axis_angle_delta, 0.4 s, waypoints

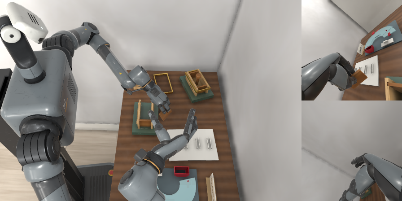R 466 -193 1443, 5 100 3, 99 -5 -10, 96, tips 17 -13 122, 29 106 123, 6 107 125, -18 107 121. L 505 110 1026, 38 -10 -92, -48 82 -29, 1, tips 17 -36 123, 24 -55 124, 6 -53 125, -13 -42 57. Camera 364 -571 2024, 7 60 -80, 99 -11 0

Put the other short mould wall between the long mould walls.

right position: 0.0 -0.1 0.0
left position: -4.8 6.1 0.0; rotation: 0.54 0.30 -0.79 28.9; gripper: 0.0; thumb: 0.5 -3.2 -1.5; index: -0.1 1.7 -0.8; middle: 0.0 1.7 -1.0; ring: 0.0 0.0 0.0
